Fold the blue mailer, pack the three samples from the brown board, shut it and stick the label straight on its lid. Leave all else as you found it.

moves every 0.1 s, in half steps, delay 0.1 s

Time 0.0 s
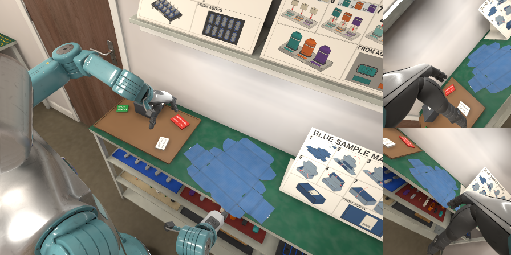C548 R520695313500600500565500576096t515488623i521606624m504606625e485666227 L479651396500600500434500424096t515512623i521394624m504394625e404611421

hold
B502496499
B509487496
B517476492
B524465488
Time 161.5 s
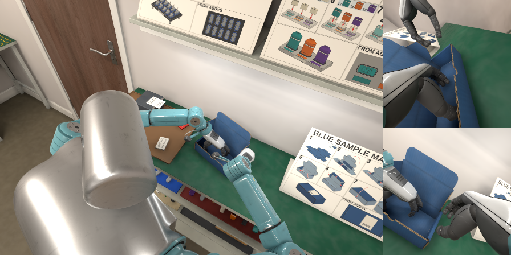C548 R554700380494596526571486569033t515523624i521572626m504570625e567669283 L534723409505600505408502540068t514497624i521415626m504413625e440677416

hold
hold
hold
L493520502
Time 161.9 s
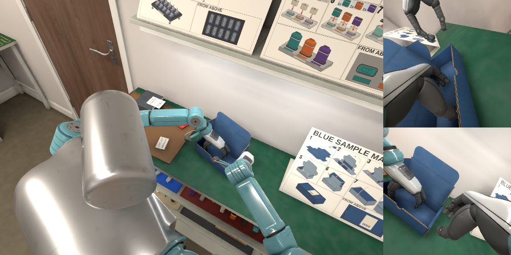C548 R553700376492597522568489572033t515523624i522571626m504570625e568668281 L534723409504600506408502540070t514497624i521414626m504412625e440677416

L493506502t501496500i500501499m500502500
R499502502 L494470500t501493501i500503500
R494500498499494498500t500497500i500503500m500504500 L492430498497498497500t502479499i500513499m501507499
R472500488496474493500t500491500i500509500m500509500 L476404495494478498500t502467495i499521498m501512498
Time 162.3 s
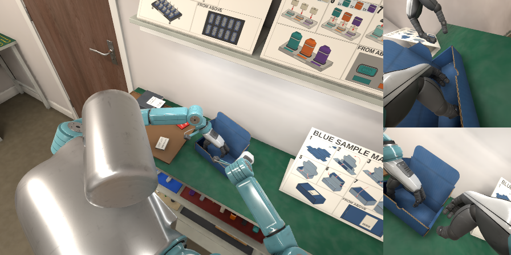C548 R553700376492597521568490573033t515523624i522571626m504570625e568668281 L533719409504600505408502540063t515492625i521415625m504414625e439676417

R450504485493450488500t500486500i500514500m500514500 L452410494492456500500t500503499i500497500m501500500
R439506509492434485500t500485500i500515500m500515500 L420440495487438502500m500496501
R440506541491428483500 L395472503484428504500
R450506564491424481500 L391492530484424504500e393496510
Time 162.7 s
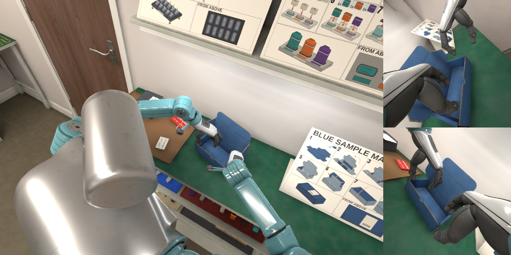C548 R542701377495599514535489593062t515509624i522586626m504586625e569667281 L520703408503600499400503506055t515487624i521417626m505416625e428672422

R465508577491424481500 L403498561484422504500i500499500e402488507
R488512584491426483500 L428502587484422504500
R507520583492434485500 L456502600484426504500
R518548568496460491500 L489502593489446503500
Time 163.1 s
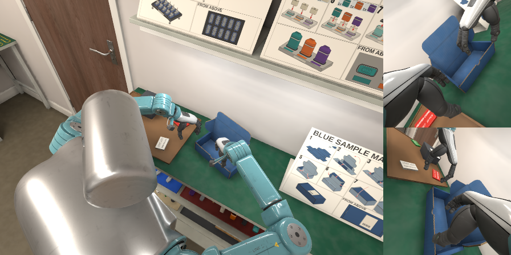C548 R537703393503600506480495598068t515505624i522589626m504589625e567660297 L502702422505599490413499451062t515492624i521415625m504415625e409671424

R519578549499486496500 L514502573493466502500
R514588525 L517500541498484501500
R506576508e484530506
R502554501
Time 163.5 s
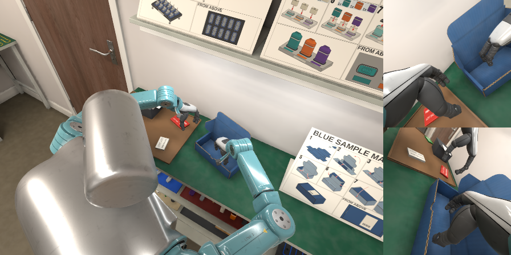C548 R540718402505600505468497595068t515505624i522589626m504589625e560664307 L504702435506599486426495433062t515492624i521414625m504415625e411671424

R501536498
R500526500 L500502500
R501528498500500500500
hold
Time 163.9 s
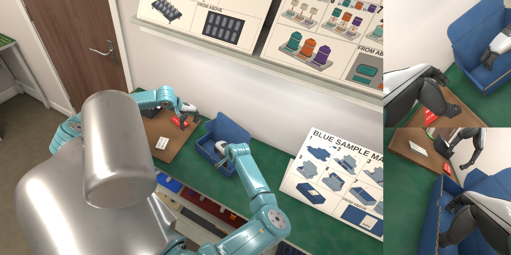C548 R540723402506600505468497595070t514503624i522589626m504589625e559666307 L503702434506599487426495433062t515492624i521414625m504415625e411671424

R504528495t501502501
Rt502503501
hold
Rt502504501i499500500
hold
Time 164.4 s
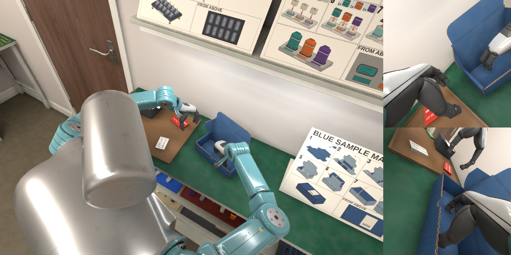C548 R540723402506600504468498595071t514503624i521589626m504589625e558666308 L503702434506599487426495433062t515492624i521414625m504415625e411671424

Rt502505501
L505500504
Rt503505501
Rt503505501 L503502503
Rt503506501
Rt502504501
Rt501507500i500497500m500498500
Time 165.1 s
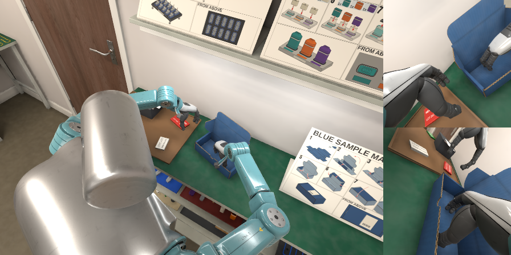C548 R540723402507600504468499595070t514504625i521589626m504589625e558666308 L504702435506599487426495433062t515492624i521414625m504415625e411671424

Rt501511500i500494500m500496500 L509504496
Rt501516500i500491500m500495500 L520510487
Rt501515500m500497500 L534512485
Rt501511500i500496500m500499500 L540508491
Rt501508500i501500500m500502500 L538504492499500498500
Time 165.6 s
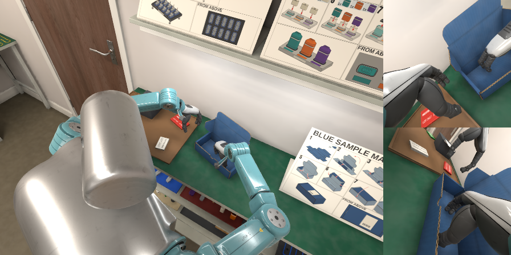C548 R540723402507600504468498595064t514505624i521584626m504584625e558666308 L507703432506599487426495433062t515492624i521414625m504415625e415672423

Rt501506500i500502500 L533502489497498495500
Rt501505500m500503500 L525504478500498487500t500497501
Rt501504501i500503500 L513506469504496478500t500491500i500504500m500502500
Rt501503501i500504500 L510504465508494473500t500497500i500502500
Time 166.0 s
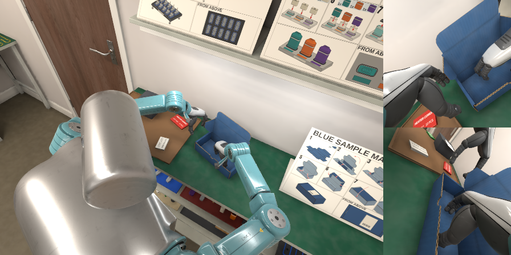C548 R540723402506600504468498595065t514504624i521583625m504586625e559666308 L514704429511598486426498433062t515491624i521414625m504415625e420675422

Rm500501500 L518498468512494474500t500497500i500505500m500505500
R504528495 L533496472517490478500t500498500i500505500m500505500
Rt501503500 L543496475524482482500t500497500m500505500
Ri500502500 L549498483528476483500t500496500i500505500m500505500e550534471
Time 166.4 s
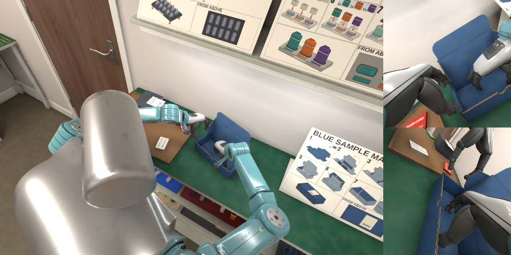C548 R540723402506600504468498595069t514503624i521586625m504588625e558666308 L518703422529596496431517429052t515486624i521419626m504419625e418681418

L550502492529472486500t500496500i500505500m500505500
L550504500526472491500t500496500i501505500m500505500
L550506506522474496500t500496500i501503500m500505500
L543506510515480500500t500496500i501502500m500504500
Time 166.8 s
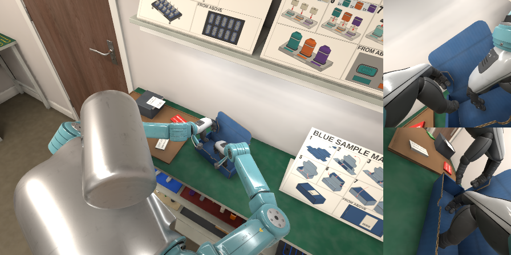C548 R540723402506600504468498595069t514503624i521586625m504588625e558666308 L528703421537591520448538423041t515482624i521427625m505425625e429688411

L530506513t500496500i500501500
L497500510493506502500t500494499i500504499m500502499
L452494500478526504500t501485497i500509498m500506498
R504522495t501502501m500501500 L429490508465538506500t501481495i500511497m500507498e396464555
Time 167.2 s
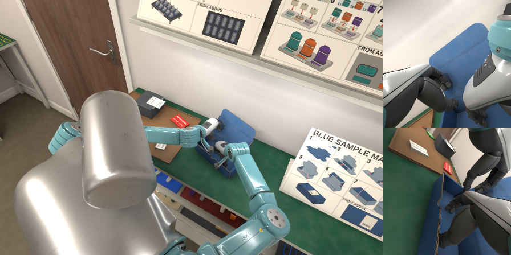C548 R540723402506600504468498595069t514504624i521587625m504588625e558666308 L533703422535590527454542422031t515477624i521432625m504429625e436688409

R504514495t501501501i500502500m500502500 L431490530459542511500t499504501i500494502m500499501
R504486495t501506501i500498500m500499500 L435488529466540517500i500490502
R502446494t502514500i500492500m500495500 L430488504483536522500t499513503i500491502
R496406486503508503500t502523498i500485499m500492499 L428488491497528524500t500509501i500494500m500495500
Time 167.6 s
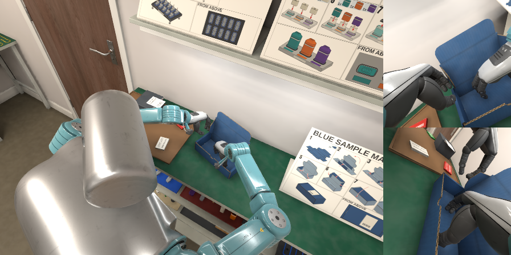C548 R540722401506600504468499595068t515506624i521588625m504589625e559666307 L519701425531595495431518430025t515472623i521432625m504431625e416679419

R492396464500522506500t502527496i500482498m500490499e534452470 L439486503503520524500t500510500i500491500m500490500
R489414436497536510500t499491500i500505500m500501500e537462451 L449486518505514524500t500514500i500486500m500486500
R488444405495544511500 L453486524507512525500t500512500i500488500m500488500
R504466387494550513500t499480502 L463490518505510518500
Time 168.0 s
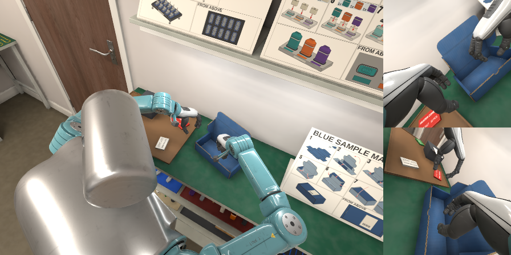C548 R538702394503600504483497598033t516528623i521572624m504580624e566658300 L505698426513599492418506443047t515484624i521422625m504422625e408670424

R533476387494552515500 L483496509502504509500
R554484401492548512500
R556490423493538510500
R542494450496526507500 L500500500
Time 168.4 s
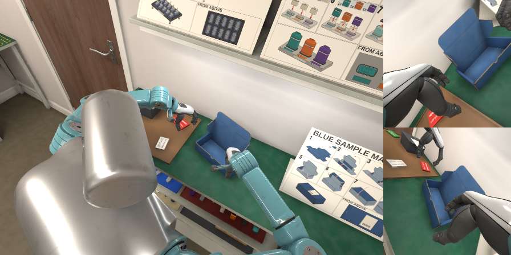C548 R543696371495600501519500598062t515508625i521585625m504585625e572657281 L500697428505600494416501446062t515491624i521415625m504415625e406667425

R519500477497512503500
hold
hold
hold
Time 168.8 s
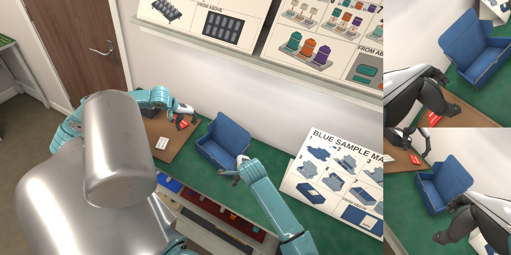C548 R548695364491600500530503595062t515508625i521585625m504585625e573656274 L500697428504600494416500446062t515491624i521415625m504415625e406667425

hold
hold
R500500500
R501500498 L498502499
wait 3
R500500500 L493506525502508501500t500505500i500496500m500495500
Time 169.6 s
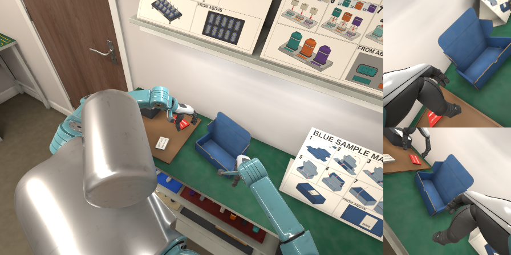C548 R548695364491600500530503595062t515508625i521585625m504585625e573656274 L500697428504600494416500446062t515491624i521415625m504415625e406667425

L483512549504522501500t500510500i500490500m500490500
L479514556506546500500t500515500i500485500m500485500
L483514551507568498500t500517499i500487500m500483500
L484512547509578498500
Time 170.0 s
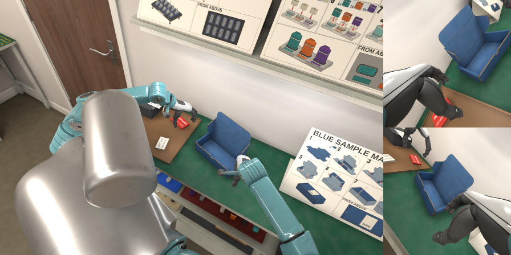C548 R548695364491600500530503595062t515508625i521585625m504585625e573656274 L497699436503600496408501462081t515501625i521405626m504405625e402665425

R500500500 L483512549511580499500i500495499
L484514547511580497500
L485516545509580496500
L485518544511582499500
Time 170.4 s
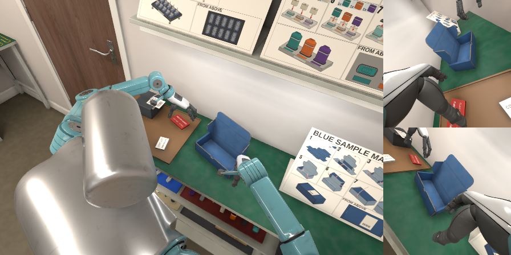C548 R548695364491600500530503595062t515508625i521585625m504585625e573656274 L493702447503600501402503518096t515512623i521395625m504394625e404663426

L488522542511580499500
L490528535508564500500
L492532527506544500500
L495534517506522502500
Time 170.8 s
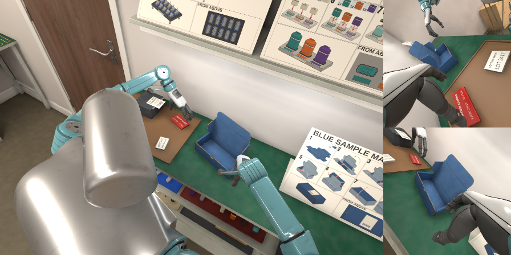C548 R548695364491600500530503595062t515508625i521585625m504585625e573656274 L491707456507600504428502570096t515512623i521395624m504393625e421662427

L499534510
L500522506
L499508502
hold
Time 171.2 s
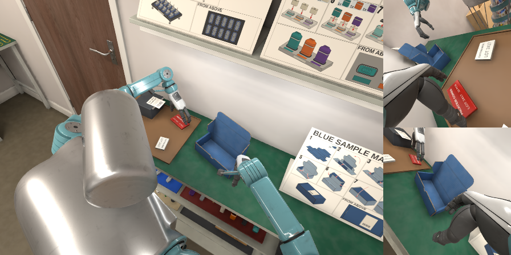C548 R548695364491600500530503595062t515508625i521585625m504585625e573656274 L490713458507600505433501574096t515512623i521395624m504393625e424663427

L500500500500500500500
hold
L500500500
L500510500
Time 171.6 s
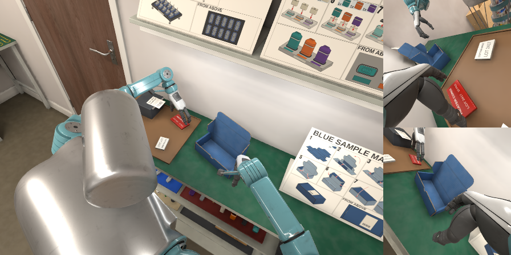C548 R548695364491600500530503595062t515508625i521585625m504585625e573656274 L490713458507600505433500574096t515512623i521395624m504393625e424663427

L503526503
L505538506
L503538505
L501532502
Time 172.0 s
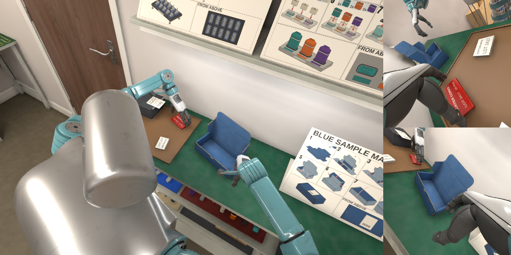C548 R548695364491600500530503595062t515508625i521585625m504585625e573656274 L491718459507600505433500574096t515512623i521395624m504393625e427665426

L502522501
L502514501t500491502i500505501m500505500
hold
Li500506501m500505500
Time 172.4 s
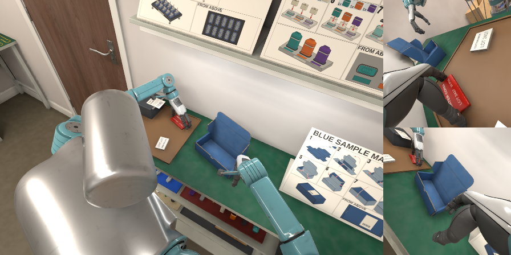C548 R548695364491600500530503595062t515508625i521585625m504585625e573656274 L491722459507600505433501574096t515509624i521397625m504394625e429666425

Lt500499500i500501500m500506500
Lm500506500
Lm500506500
Lt500492502i500505502m500501501
Lt500486502i500510502m500503501
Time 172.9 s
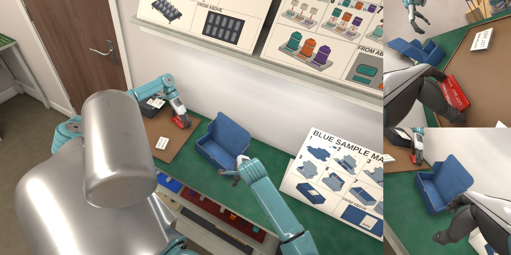C548 R548695364491600500530503595062t515508625i521585625m504585625e573656274 L491722459507600505433501574094t515507624i521398625m504399624e429666425

Lt501480502i500513502m500505501
Lt501482502m500506501
hold
hold
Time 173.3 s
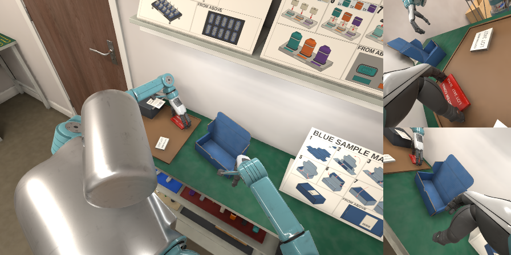C548 R548695364491600500530503595062t515508625i521585625m504585625e573656274 L491722459507600505433501574091t515505624i522400625m504398625e429666425

L498488499i499512502
L496468499
L497444497
L499428489
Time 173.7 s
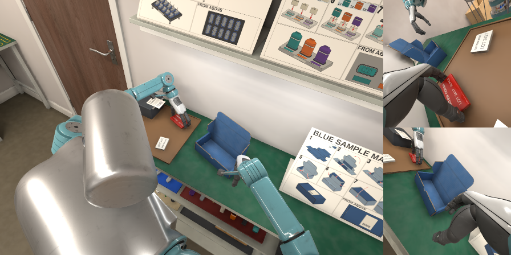C548 R548695364491600499530503595062t515508625i521585625m504585625e573656274 L491719459506600506432500574090t515505624i521400625m504399625e427665426

L502416465e457478512
L508414438500498500500
L515442406500496500500
L524476384498494499500
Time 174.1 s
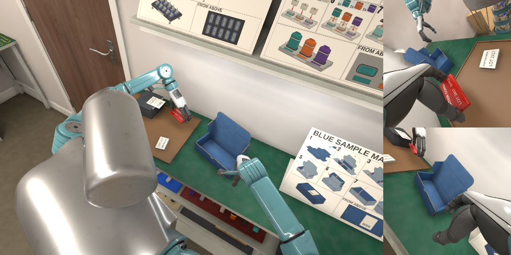C548 R548695364491600500530503595062t515508625i521585625m504585625e573656274 L491703452506600506432500573090t515505624i521400625m504399625e418661428

L528496375498494499500
L535498375498494499500
L554500387498494499500
L579502402496494499500
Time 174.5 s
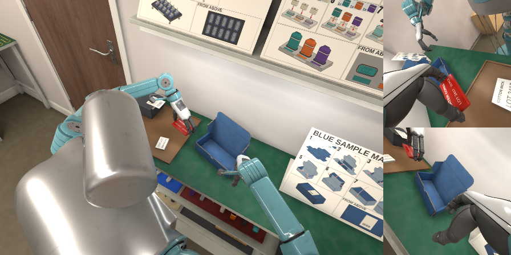C548 R548695364491600500530503595062t515508625i521585625m504585625e573656274 L497699427506600507429499570090t515505624i521400625m504399625e412665427

L602500430496494499500
L617500451498494499500e608504488
Re502492501 L624502461501494498500e614494479
L622508467501494498500
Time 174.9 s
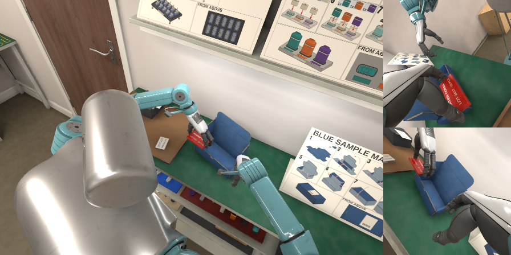C548 R548695364491600499530503595062t515508625i521585625m504585625e573655274 L520700410505600506425500566090t515505624i521400625m504399625e436668423

L604540472501494498500
L579574479
L543588490
L513582498
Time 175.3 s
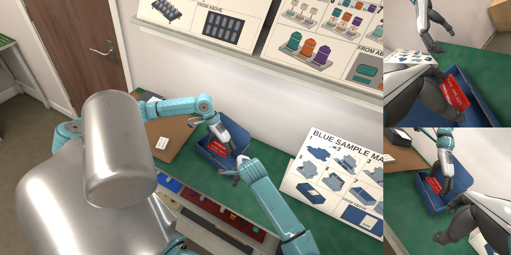C548 R548695364491600499530503595062t515508625i521585625m504585625e573655274 L539707404505600506423500564090t515505624i521400625m504399625e450669416

L499564502t499482502
L499546502
L500530500
L500516500
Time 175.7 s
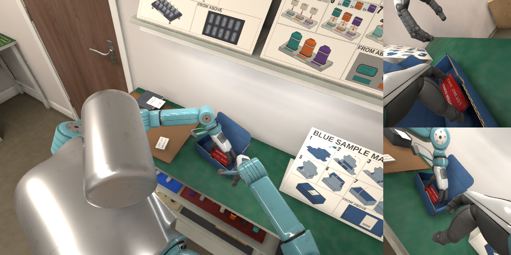C548 R548695364491600500530503595062t515508625i521585625m504585625e573655274 L541721404506600506423501564090t514505624i521400625m504399625e451675412

hold
L499504502
hold
Lt502483502
